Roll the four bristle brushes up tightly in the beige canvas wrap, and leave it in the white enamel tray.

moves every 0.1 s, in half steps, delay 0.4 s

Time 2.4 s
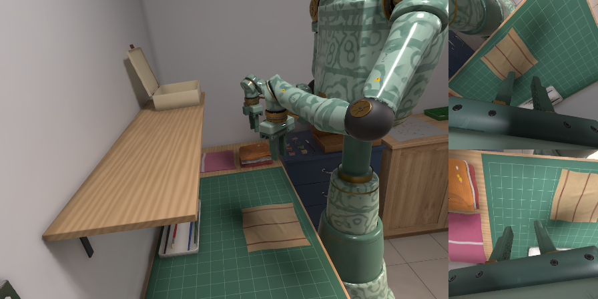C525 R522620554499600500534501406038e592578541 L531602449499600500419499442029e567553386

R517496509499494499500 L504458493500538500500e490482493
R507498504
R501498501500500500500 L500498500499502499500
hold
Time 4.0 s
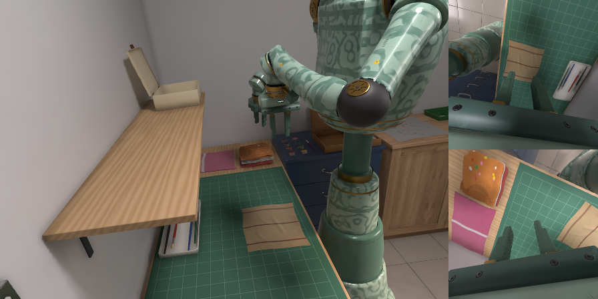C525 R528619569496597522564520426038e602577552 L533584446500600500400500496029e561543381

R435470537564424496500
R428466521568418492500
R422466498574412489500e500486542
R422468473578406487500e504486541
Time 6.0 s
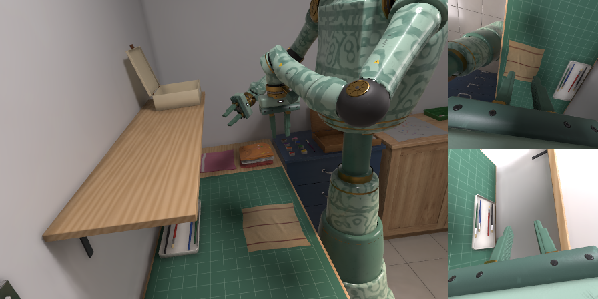C525 R492593525436536432471407479038e582549601 L533585446500600500400500496029e561543381

R569484558555438510500
R563486572555444507500
R554486582554450506500
R546482586552456504500
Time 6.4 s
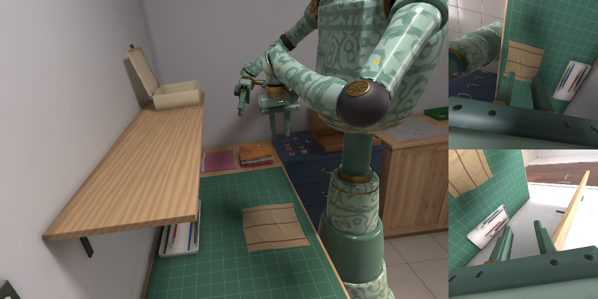C525 R508586526473562427508426434038e576533610 L533585446500600500400500496029e561543381

R541480586548462503500
R534478582544468502500
R528476576540472503500
R524476569535476502500
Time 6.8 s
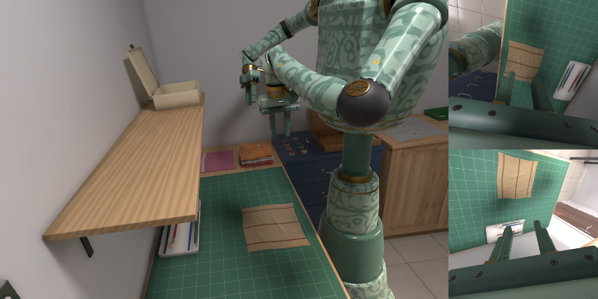C525 R521583543493587451542458420038e577518615 L533585446500600500400500496029e561543381

R520478559531482500500
R514480548525486500500
R510482538520488500500
R507486527514492500500
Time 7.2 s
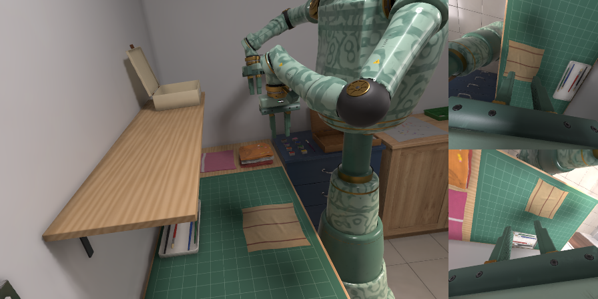C525 R528579561499598480561485422038e580508618 L533585446500600500400500496029e561543381

R506492514
R503496506503498500500
hold
hold
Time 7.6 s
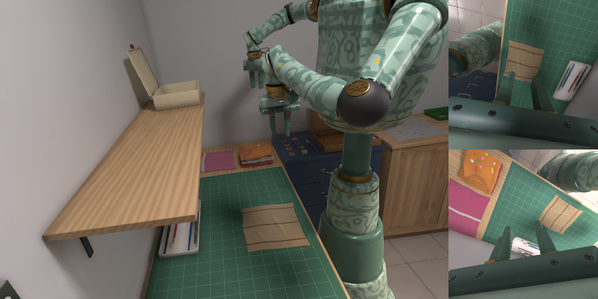C525 R530575571500600498569499428038e582502619 L533585446500600500400500496029e561543381

hold
R501504499 L500502500
R501508499e500510500 L500508500e494496494
R500514500e500516500 L500514500e490494490
R500520500e500522500 L500520500e490500490
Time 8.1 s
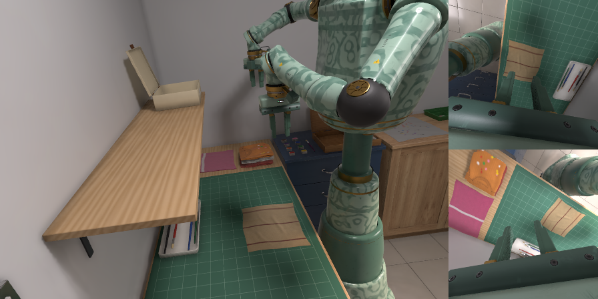C525 R531574572500600500570500429038e583501619 L533584446500600500400500496029e561543381

R500526500e500528500 L500526500e492510491
R500534500e500534500 L501532499e493518493
R500538500e500538500 L501536499e494522494
R501544499e499540499 L500544500e496528496
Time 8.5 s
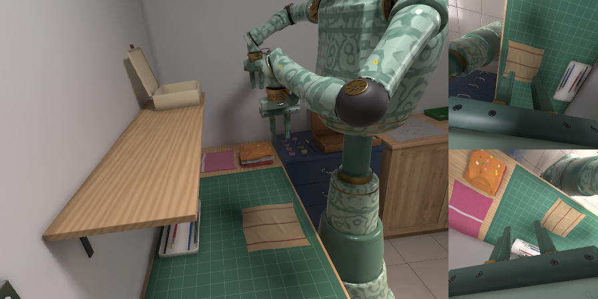C525 R531577572500600500570500429038e583503619 L533587446500600500400500496029e560542380

R501546499e499542499 L501548501e496530496
R501544501e500542500 L501544501e496530496
R501542501e500540500 L500540500e496532496
R500542500e500540500 L500540500e497532497
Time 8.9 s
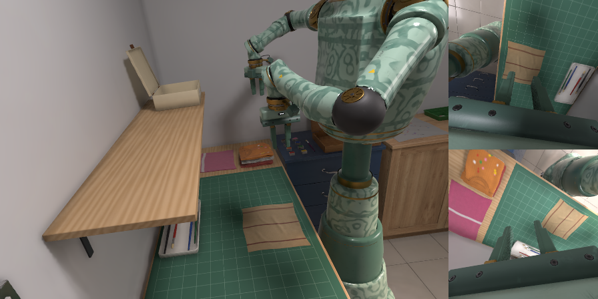C525 R531585572500600500570500429038e583511619 L533595446500600500400500496029e558546378

R501536499e500538500 L500538500e496530496
R501538499e500540500 L500540500e496532496
R500542500e497542500 L501542499e497534497
R500540500e497538500 L501538499e497534497
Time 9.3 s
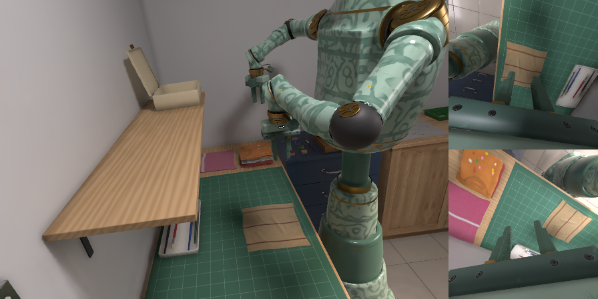C525 R531595572500600500570500429038e583520619 L533605446500600500400500496029e557553378

R501536499e500536500 L501534501e496532499
R500534500e500536500 L501536501e494532497
R500538500e497538500 L500540500e494534497
R500540500e497536500 L500540500e496534496
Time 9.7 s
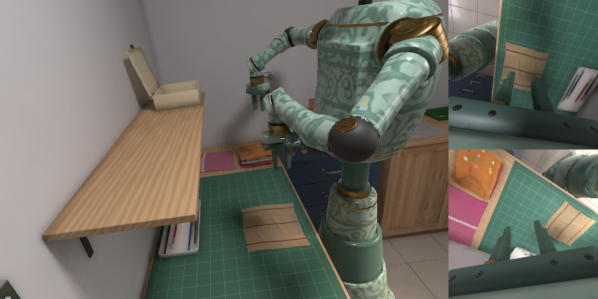C525 R531604572500600500570500429038e582529619 L533614446500600500400500496029e556560377

R500540500e497534500 L500538500e497534497
R501534501e500532500 L501534499e496530496
R501538501e500534500 L501538499e496532496
R500540500e497536500 L500540500e496536499
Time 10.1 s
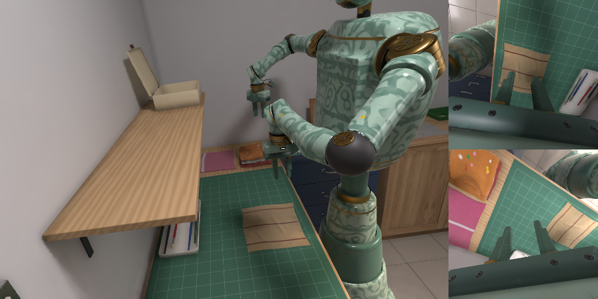C525 R531612572500600500570500429038e582537619 L533623446500600500400500496029e555567377

R501536499e497534500 L500536500e494534497
R500538500e497534500 L500538500e494534497
R500540500e497536500 L500540500e494534497
R501540499e497534500 L500538500e494534497
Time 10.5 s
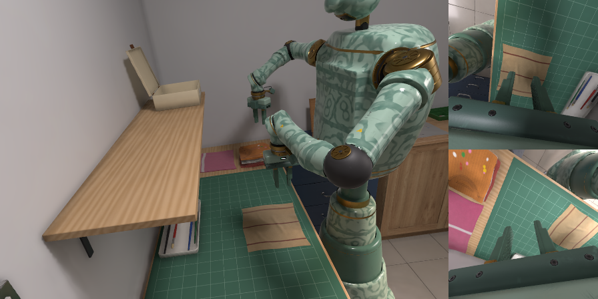C525 R531621572500600500570500429038e582544619 L533631446500600500400500496029e554575377

R501536499e497532500 L501538501e494536497
R501536501e497532500 L503538500e494536497
R500536500e496532499 L500538500e494534497
R500538500e494530500 L500538500e494532497
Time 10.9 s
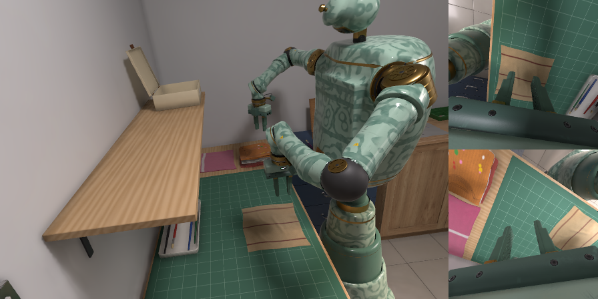C525 R531630572500600500570500429038e581552619 L533640446500600500400500496029e553582376

R500534500e496528499 L500534500e493530496
R500536500e496530499 L500536500e493534496
R500536500e496530499 L500536500e492536497
R501538499e494528500 L500538500e492536497
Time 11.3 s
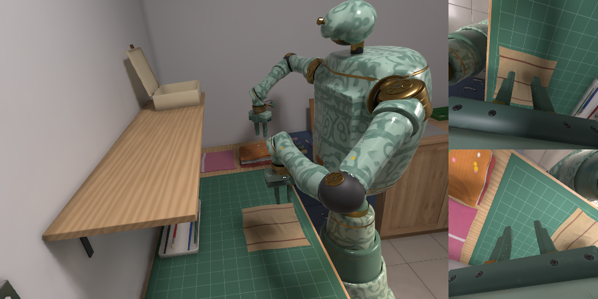C525 R531638572500600500570500429038e581559619 L533649446500600500400500496029e552590376

R501540499e493528499 L501540499e492536497
R501540501e493528499 L501540499e492536497
R500538500e493528499 L500538500e492534497
R500536500e493526499 L501536501e490532499
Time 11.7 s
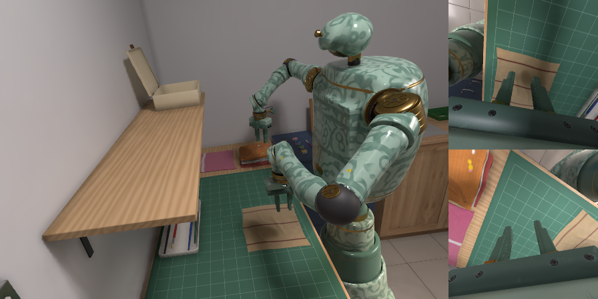C525 R531646572500600500570500429038e580566619 L533657446500600500400500496029e550598376

R500538500e493526499 L501538501e490534499
R503536500e493522499 L501536501e489534497
R503536500e492522497 L500536500e489534497
R500536500e492522497 L501536499e489534497
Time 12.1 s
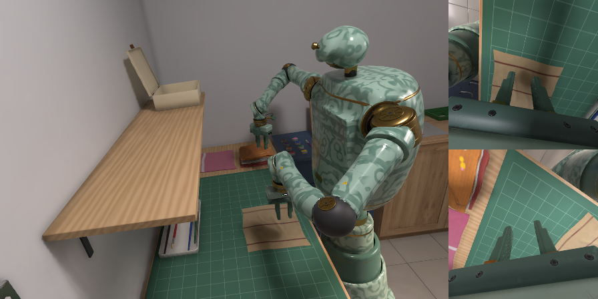C525 R531655572500600500570500429038e579572619 L533666446500600500400500496029e548605375

R500538500e490522496 L501538499e489534497
R500538500e490520496 L500538500e486532497
R500534500e489514494 L500534500e484530499
R500526500e492508491 L501526501e483526497
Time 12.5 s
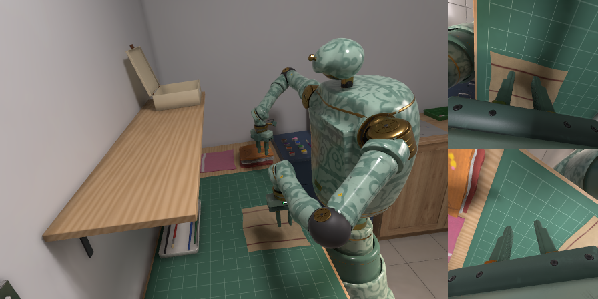C525 R531664572500600500570500429038e578577618 L533674446500600500400500496029e546613375

R501518499e493504493 L501520501e486518497
R501514499e494500494 L500514500e490506499
R501508501e494498497 Le494498500
hold
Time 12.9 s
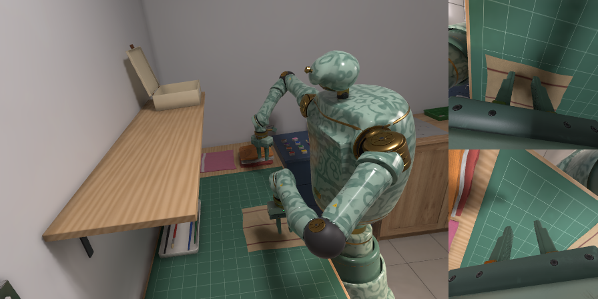C525 R531672572500600500570500429038e575581617 L533682446500600500400500496029e543620374

hold
hold
hold
Re508516506
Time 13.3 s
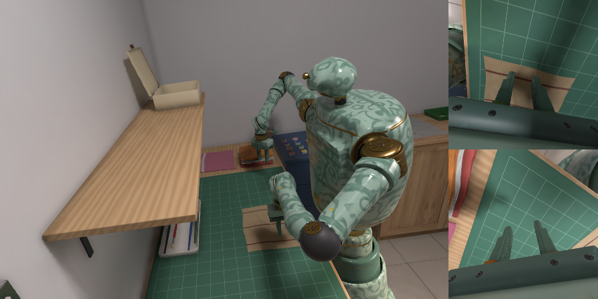C525 R531674572500600500570500429038e574581616 L533684446500600500400500496029e540622374

Re514532509
Re518538510
Re517536509
Re511530506
Re507524504
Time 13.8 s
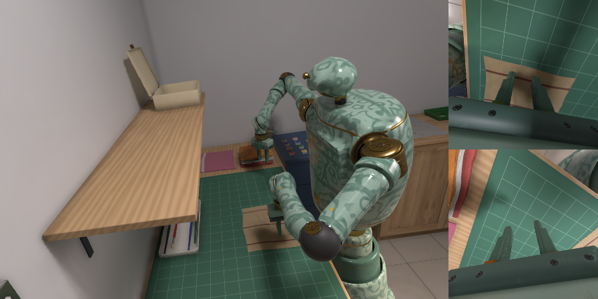C525 R531674572500600500570500428038e575582617 L533684446500600500400500496029e540622374

Re510526504
hold
Re508522503
hold
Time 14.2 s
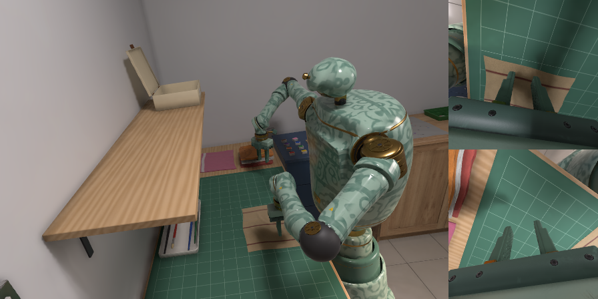C525 R531674572500600500570500429038e578590618 L533684446500600500400500496029e540622374

Re506518503
Re504520501
R500498500e503518500
Re504518501
